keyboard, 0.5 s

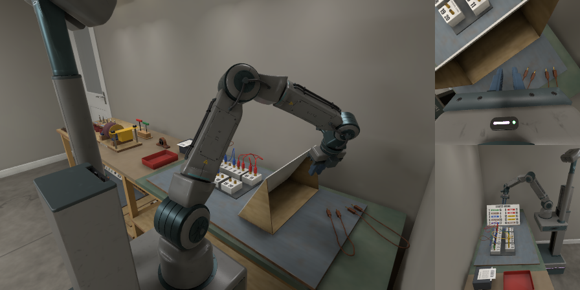R 348 417 766, -12 90 42, 97 1 26, 20. Base. Camera 629, -1 36 93, 100 4 0

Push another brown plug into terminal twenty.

> d35 f86 s16 i14 e14 j1
